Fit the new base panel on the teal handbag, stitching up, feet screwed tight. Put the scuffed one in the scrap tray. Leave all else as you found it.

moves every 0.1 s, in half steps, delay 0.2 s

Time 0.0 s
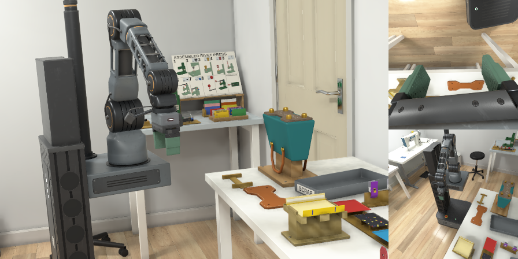C510 R475590640500600501463499593094e443498706

hold
R500494500
R500482500e500482500
R500470500e500466498
R500468500e502464498
R500480500e500478498
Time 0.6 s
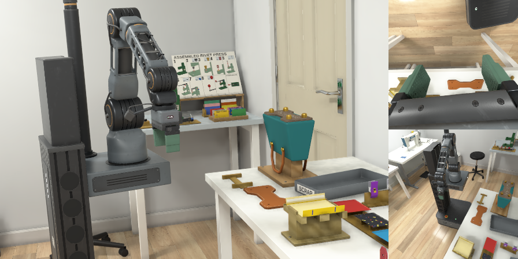C510 R475586640500600501463499593094e443494706

hold
hold
hold
hold
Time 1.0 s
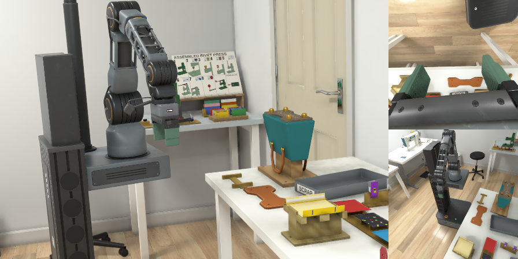C510 R475584640500600501463499593094e443491706

hold
B500500496
B500500489
B500500480
B500500472
B500500465
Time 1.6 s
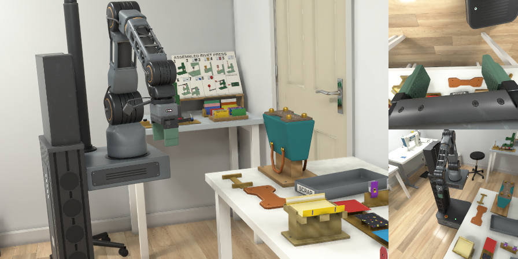C510 R473583639500600501464499593094e442491706

B500500458
B500500451
B500500445
R498500500 B500500439
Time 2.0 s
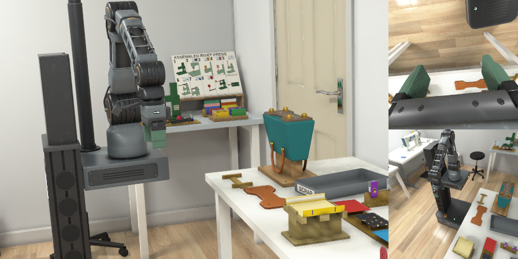C510 R464583633500600501475499597094e441491703

B500500434
B500500429
R500500498 B500500425
B500500423
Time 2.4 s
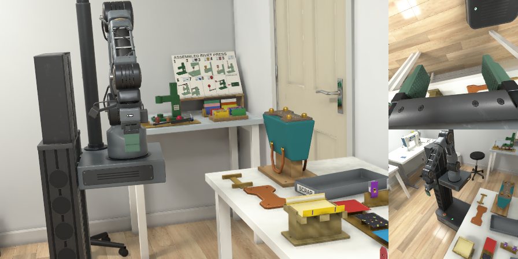C510 R449583627500600501491499600094e438491700

R500500500 B500500420
B500500418
B500500416
B500500416
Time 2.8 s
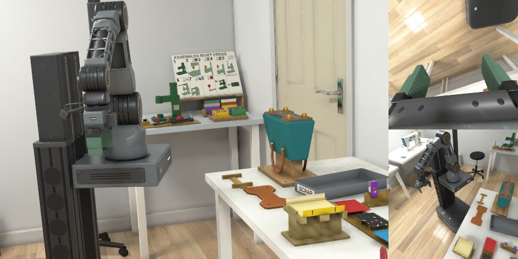C510 R428583623501600501514499599094e434491696

B500500417
B500500419
B500500421
B500500423
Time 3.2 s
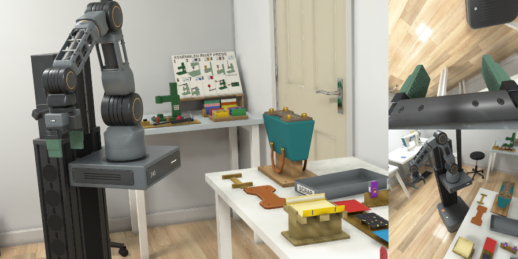C510 R401583625501600501542499591094e426491694

B500500426
B500500431
B500500436
B500500442
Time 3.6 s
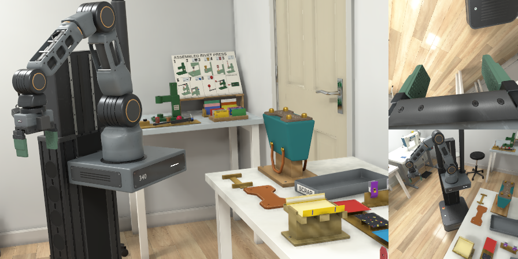C510 R380583632501600500561499579094e421491693

B500500448
B500500455
B500500462
B500500469
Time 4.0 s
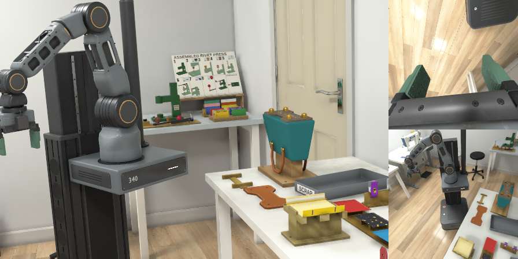C510 R366583640501600500574499567094e417491693

R502500498 B500500476
B500500484
B500500492
B504500503
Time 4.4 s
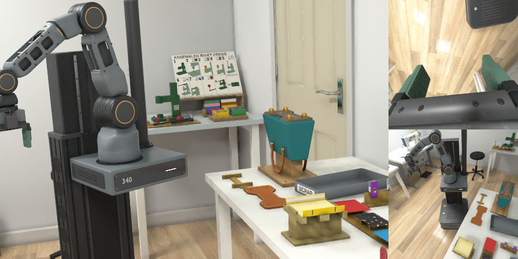C510 R359583645501600500579499561094e415491693

B515500519
B529501537
R506500495 B541502553
B550503562
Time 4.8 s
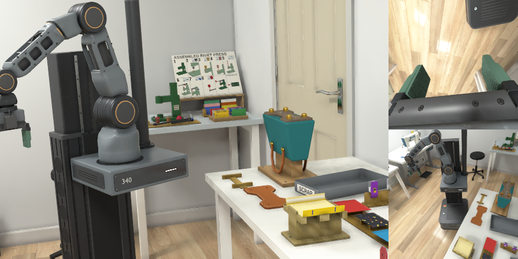C510 R363583640501600500578499563094e420491688

B553503566
B554503565
B549503559
B540502548
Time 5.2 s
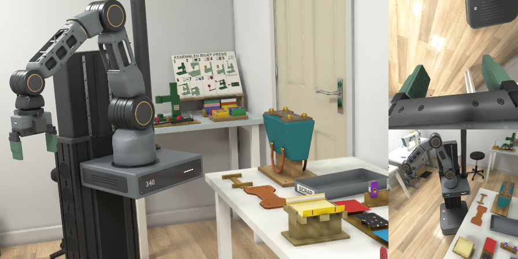C510 R390583618501600500567499575094e435491676

B528501532
B514501515
hold
hold
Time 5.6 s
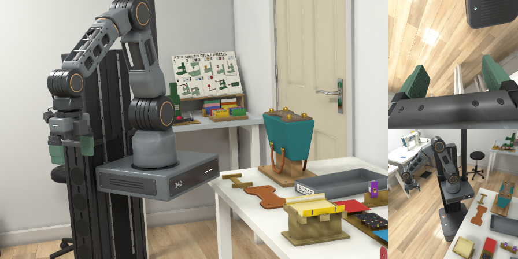C510 R419583600501600501554499584094e454491665

R498500500
hold
hold
R518494518500508500460
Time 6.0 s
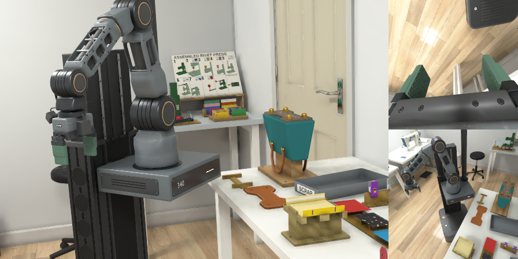C510 R418583600501600500554499584094e454491665

R538490538498516502460
R561486560498522502460
R576486574500526500500
R587488583502528498460
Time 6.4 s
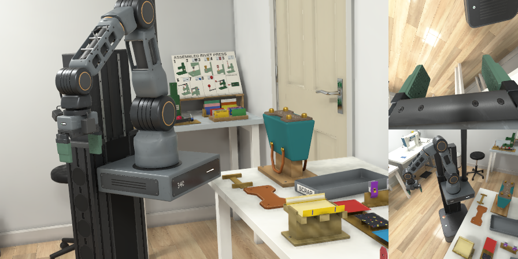C510 R424582606500600499561501579092e460489674

R592488589502528498460
R592488589500528498464
R585488582500528498500
R554492551502518500500
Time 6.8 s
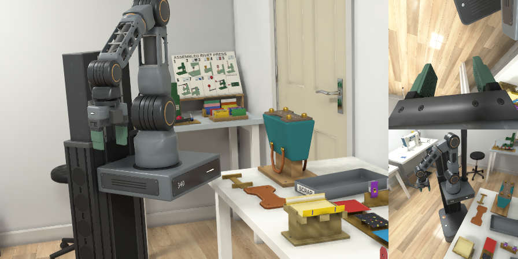C510 R440579621500600500574500567061e467490692

R520496518
R502500502
hold
R500500500
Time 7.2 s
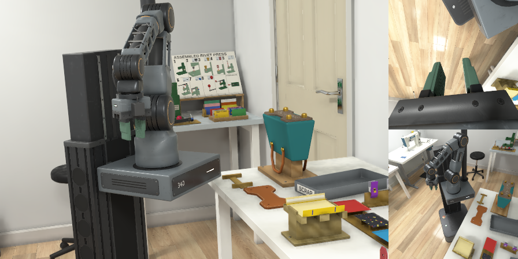C510 R452578633499600500582501557034e470494709

hold
hold
hold
R518494482500506498500
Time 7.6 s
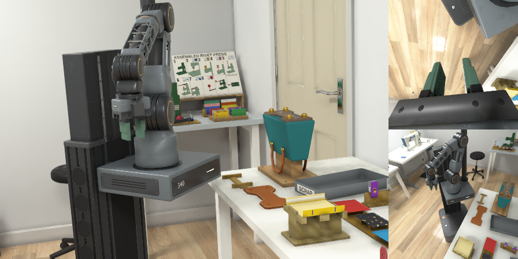C510 R452578633500600500582500557034e470494709

R538488464498512498500
R565486447500516498500
R588484440500520498500
R607486443500522500500
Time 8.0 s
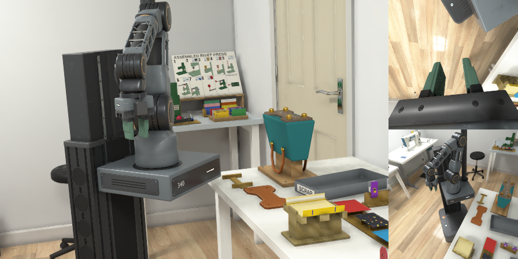C510 R458576628500600500586500552034e465492704

R618488453498522500500
R623488467498522498500
R626488479500520496500
R628490493500520496500
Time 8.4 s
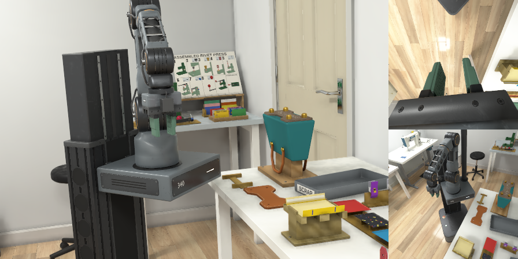C510 R481573617499600500593501538034e460489691

R627490505500522498500
R627490519500522498500
R624492531500522498500
R621492542500522498500
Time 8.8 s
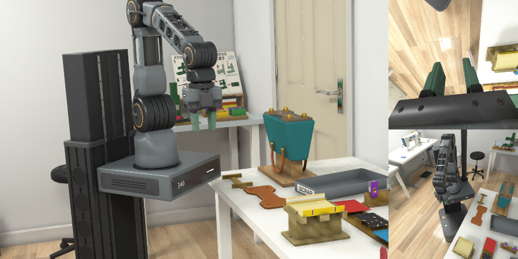C510 R509571616500600500597500522034e465489680

R618492550500520498500
R613492561502520498500
R608492569502522498500
R601492578500522496500
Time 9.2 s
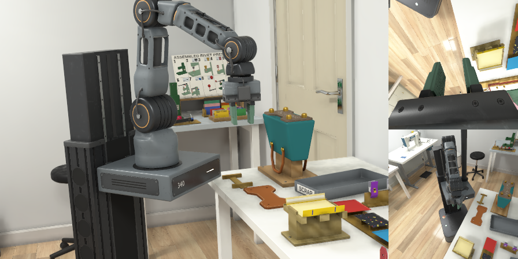C510 R535569626499600499600501507034e473490675

R596494587500522498500
R588494593502520498500
R583494598502520498500
R575494603502522498500
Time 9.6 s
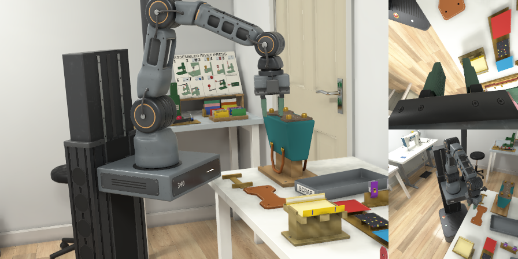C510 R556568643500600499600500490034e482492675

R568494610502522498500
R560494614502522498500
R552494617500522500500
R545496620500520500500
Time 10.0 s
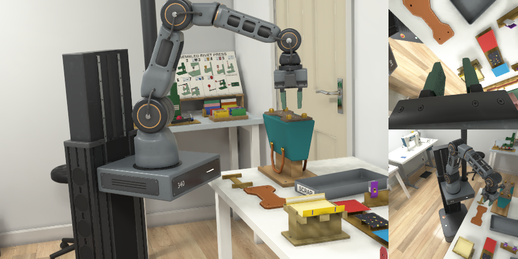C510 R572567666500600500597499475034e491494679

R539496623502520498500
R529496624502522498500
R521496624502522500500
R513496627502522500500
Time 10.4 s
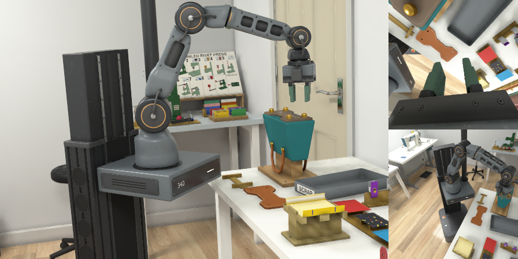C510 R580566689500600499592499462034e497496684

R505496628502520500500
R497496627502520500500
R493498625502522500500
R485498624502522498500
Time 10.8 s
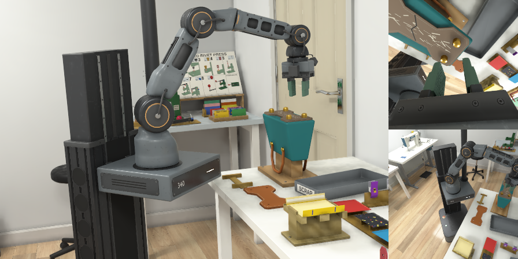C510 R583565720500600499584500446034e503501696

R478500621502520498500
R478500601502520500500
R482502576500520500500
R488508543500516500500
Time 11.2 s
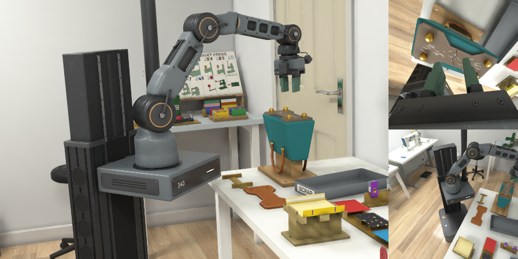C510 R580565744501600500575499434034e505505704

R494512519502510500500
R498508504
hold
R500500500
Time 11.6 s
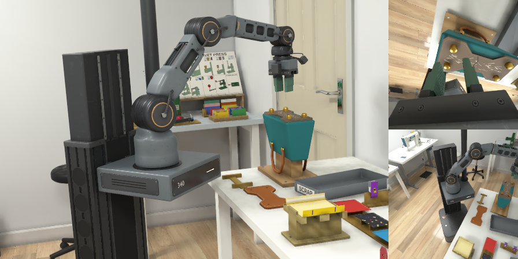C510 R577566755501600500567499426034e506507709

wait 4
R500500498
hold
hold
hold
R502524500
R506548499
